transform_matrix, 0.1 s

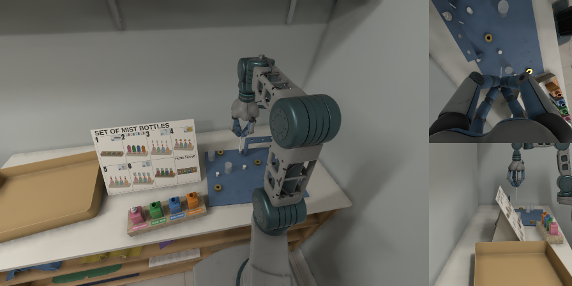R 545 -63 244, 0 0 -100, -32 95 -1, 7, tips 0 -12 156, 11 0 156, 0 14 156, -17 0 154. Base. Camera 21 149 719, 71 -13 -70, -18 -98 0
matrix: -0.947 -0.322 0.003 0.545 -0.322 0.947 -0.005 -0.063 -0.001 -0.005 -1.000 0.244; gripper: 0.007; thumb: 0.000 -0.012 0.156; index: 0.011 0.000 0.156; middle: 0.000 0.014 0.156; ring: -0.017 0.000 0.154
base: 0.000 0.000 0.000

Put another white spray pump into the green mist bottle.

matrix: -0.947 -0.323 -0.006 0.514 -0.323 0.947 0.001 -0.002 0.005 0.003 -1.000 0.245; gripper: 0.000; thumb: 0.000 -0.004 0.152; index: 0.001 0.000 0.150; middle: 0.000 -0.001 0.149; ring: -0.009 0.000 0.150
